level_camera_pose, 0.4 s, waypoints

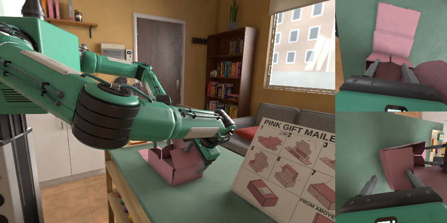R 100 330 677, -31 82 49, -40 -58 71, 85. L -25 354 893, 1 100 0, 86 -1 51, 66. Base. Camera 436, 0 21 98, 100 -1 0
R525582419469582549460442571085 L494588473501600500586499551066 B500500500

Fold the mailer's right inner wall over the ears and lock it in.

R520588427469581550460441570068 L493591473500600500586500551066
